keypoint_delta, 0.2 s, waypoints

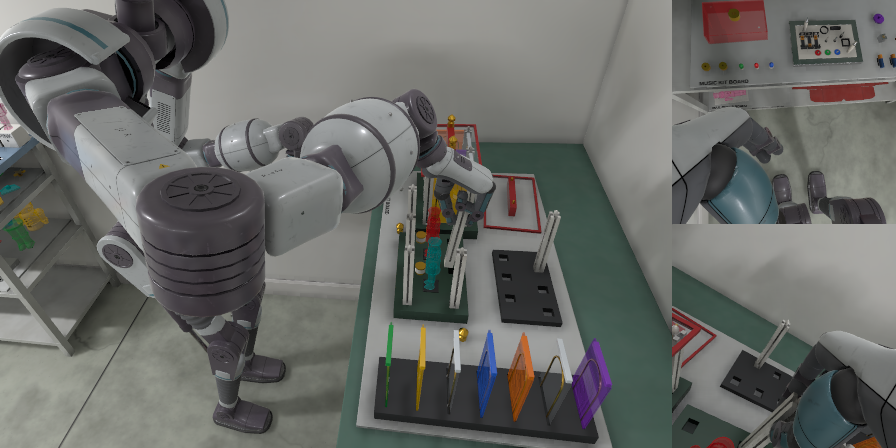R 202 603 695, -1 100 3, 97 2 -23, 2, tips 22 43 152, 24 75 155, 9 56 79. L -205 848 1010, -63 66 -41, -71 -71 -4, 119, tips 21 14 152, 30 -130 154, 6 -130 154. Base. Camera 1635, -5 65 76, 100 7 0

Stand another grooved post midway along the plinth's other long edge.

R500501501504500496495499498t503513496i502487496m500500500 L499501501500500500502499498 B500500500
